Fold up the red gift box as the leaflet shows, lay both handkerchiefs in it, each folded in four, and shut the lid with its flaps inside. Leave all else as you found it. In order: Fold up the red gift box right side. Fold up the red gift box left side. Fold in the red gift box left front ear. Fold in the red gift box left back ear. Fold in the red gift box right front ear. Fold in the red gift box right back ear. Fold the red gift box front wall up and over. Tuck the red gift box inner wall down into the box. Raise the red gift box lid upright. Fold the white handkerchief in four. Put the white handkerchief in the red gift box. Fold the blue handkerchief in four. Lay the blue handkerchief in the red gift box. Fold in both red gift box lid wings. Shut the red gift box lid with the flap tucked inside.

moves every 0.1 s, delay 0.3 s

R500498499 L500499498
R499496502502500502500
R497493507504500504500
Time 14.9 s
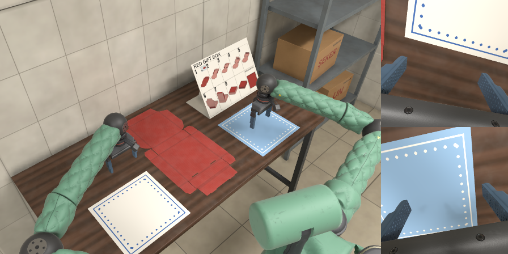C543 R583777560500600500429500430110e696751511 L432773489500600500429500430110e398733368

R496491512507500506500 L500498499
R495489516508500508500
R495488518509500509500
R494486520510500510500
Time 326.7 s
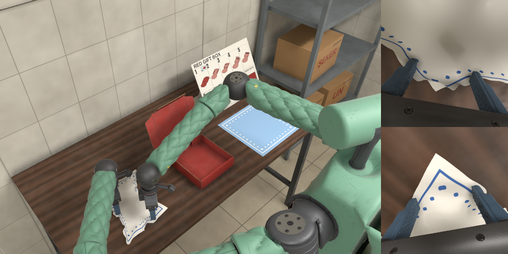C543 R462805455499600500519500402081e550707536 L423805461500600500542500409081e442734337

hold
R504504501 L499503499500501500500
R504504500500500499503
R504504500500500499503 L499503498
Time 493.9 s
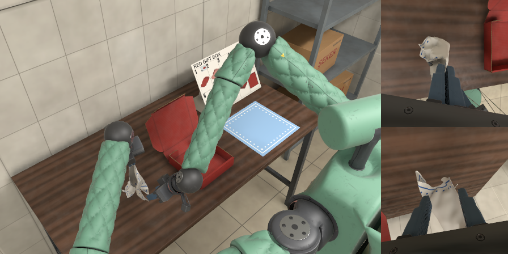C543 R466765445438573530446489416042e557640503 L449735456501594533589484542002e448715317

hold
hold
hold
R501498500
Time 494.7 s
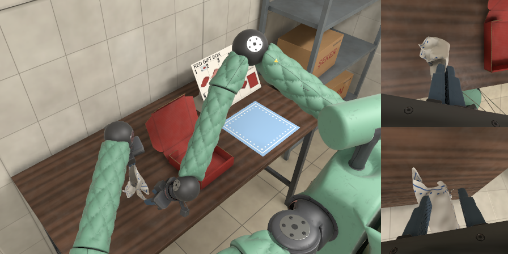C543 R464767443438570534452500412042e553645503 L449735456501594533589484542002e448715317

hold
hold
hold
hold
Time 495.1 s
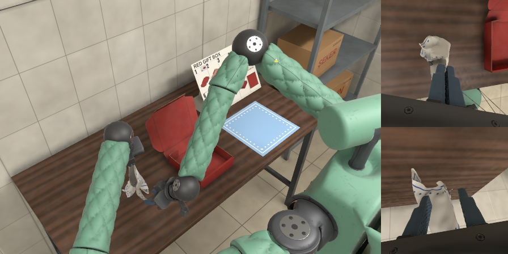C543 R464767443438570534452500412042e553645503 L449735456501594533589484542002e448715317

R498502502e494514505
R494505504e491522511
R491506505e490526514
R491505505e491525513
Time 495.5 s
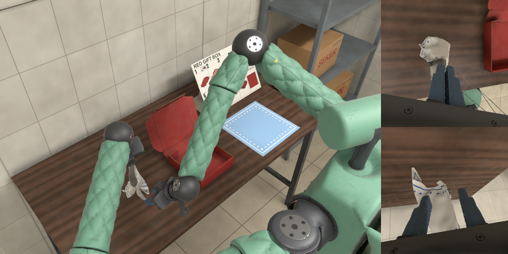C543 R464767443438570534452500412042e553645503 L449735456501594533589484542002e448715317

R492506505e492526513
R493506505500500500500e492526512
R496503503e494518507
hold
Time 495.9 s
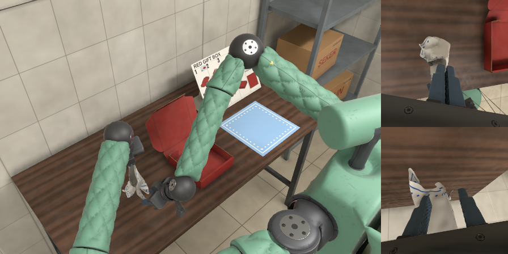C543 R460770445438571534452500412042e551652508 L449735456501594533589484542002e448715317

hold
R502498500500500500478
R501498500
hold
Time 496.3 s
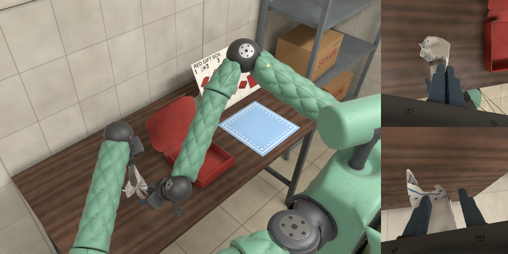C543 R458772446438571534452500412042e550658511 L449735456501594533589484542002e448716317

hold
hold
hold
R502498500500500500480
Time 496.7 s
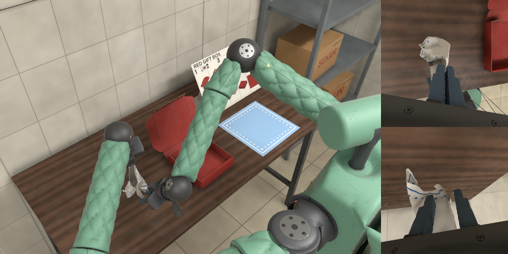C543 R458772446438571534452500412021e550658511 L449735456501594533589484542002e448716317

hold
hold
hold
hold
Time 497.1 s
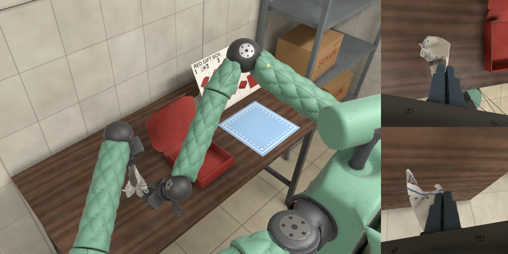C543 R458772446438571534452500412002e550658511 L449735456501594533589484542002e448716317

hold
hold
hold
hold
hold
R501499499
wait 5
R502495498499501499500 L497499503498498499500
R503491496497501497500 L492499505496497499500
R503489495496501495500 L490499507494496498500
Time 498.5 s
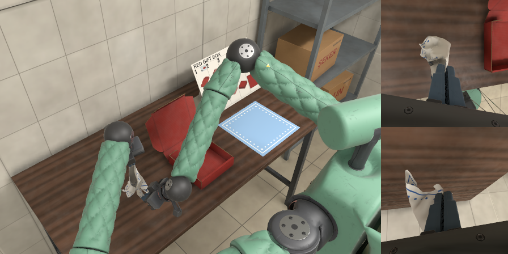C543 R458772446438571534452500412002e550658511 L449735456501594533589484542002e448716317

R504489495496502495500 L490499507494496498500
R504489495496502495500 L490500506494496498500
R503488495496502495500 L489500505494495498500
R503488496496502494500 L490500505494495498500
